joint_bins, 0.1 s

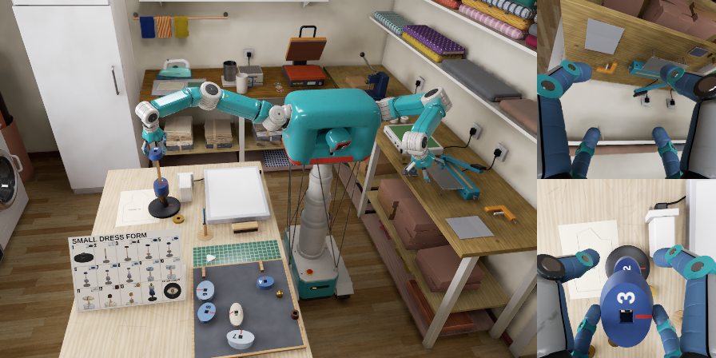R joints 52 117 -75 51 106 -102 -95, 110 -811 326, -34 2 -94, 71 66 -24, 73, tips 0 -41 123, 41 0 123, 0 46 124, -45 0 123. L joints 121 40 -110 74 -66 114 -71, 473 260 376, -23 59 -77, -48 -76 -44, 84, tips 0 48 123, 49 0 123, 0 -49 123, -49 0 123. Torso joints 459. Base. Camera 1624 -615 1257, -79 16 -60, 17 98 4

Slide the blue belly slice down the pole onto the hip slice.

127 129 123 131 133 134 129 119 128 128 128 128 128 128 128 128 128 128 128 128 128 128 128 128 128 128 128 171 128 128 128 128 128 128 128 128 128 128 128 128 128 128 128 128
